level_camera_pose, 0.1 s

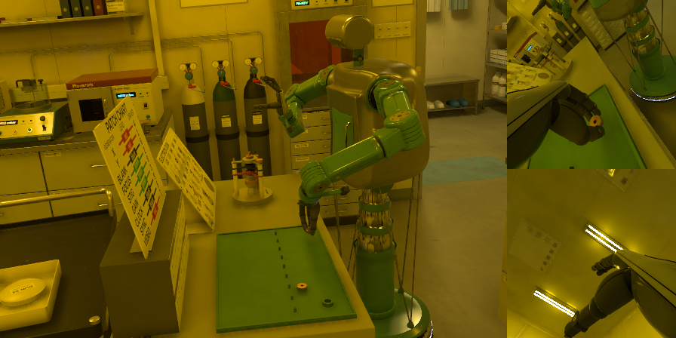R -2 354 2053, -91 -36 -22, 35 -93 8, 96, tips 15 -12 123, 21 106 124, 4 106 125. L 117 653 1385, 0 100 -1, 24 -1 -97, 17, tips 15 -30 124, 24 -61 126, 7 -63 125. Base. Camera 702, -2 31 95, 100 8 0
R500589763409464478535407508096t500500500i500500500m500500500 L529663596500600499524499403017t500500500i500500500m500500500 B500500500

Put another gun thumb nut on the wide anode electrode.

L527661600500600500539500408003t501491498i499505499m500504499
